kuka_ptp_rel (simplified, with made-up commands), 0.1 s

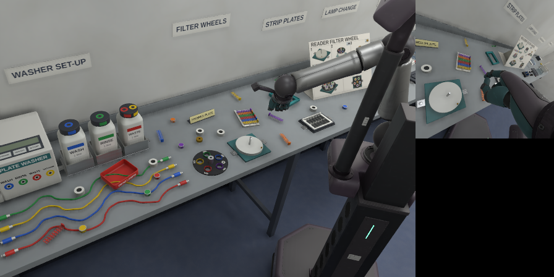R joints -92 18 7 100 -41 73 115, 113 428 195, 0 0 -100, 100 0 0, 0, tips 33 78 94, 29 110 121, 5 40 64, -10 37 59, -22 37 54. Torso joints 641. Base. Camera -1052 479 1007, 75 13 -64, 23 -97 6

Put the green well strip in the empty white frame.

PTP_REL {A1 2.54, A2 -0.22, A3 -1.05, A4 0.77, A5 -0.17, A6 -3.01, A7 -2.21}
